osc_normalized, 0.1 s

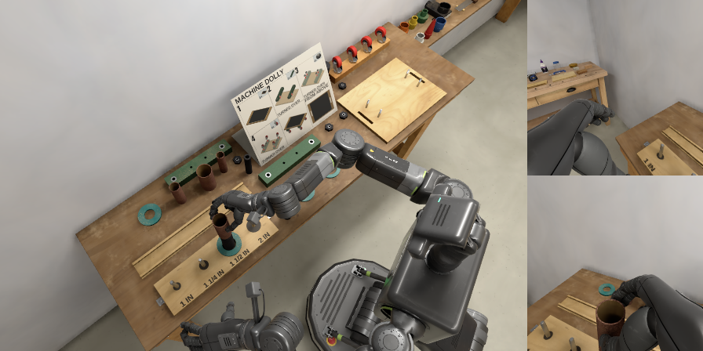R 577 162 240, 25 55 -80, 96 -22 16, 38, tips 15 18 124, 24 72 125, 7 70 125, -10 43 56, -22 42 51. L 447 394 312, 54 -18 -82, -53 -83 -17, 96, tips 15 12 123, 21 -106 124, 4 -106 125, -13 -107 122, -28 -104 102. Base. Camera 270 392 1200, 26 -39 -89, -86 -51 -3

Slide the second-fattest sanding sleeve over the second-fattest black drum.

[-0.002, -0.001, -0.014, 0.000, 0.000, 0.000, 0.51, 0.000, 0.000, 0.000, 0.000, 0.000, 0.000, 0.000, 0.000, 0.000, 0.000, 0.000, 0.000, 0.000, 0.000, 0.000, 0.000, 0.000, 0.000, 0.000, 0.000, 0.000, -1.00, 0.000, 0.000, 0.000, 0.000, 0.000, 0.000, 0.000, 0.000, 0.000, 0.000, 0.000, 0.000, 0.000, 0.000, 0.000, 0.000, 0.000, 0.000]
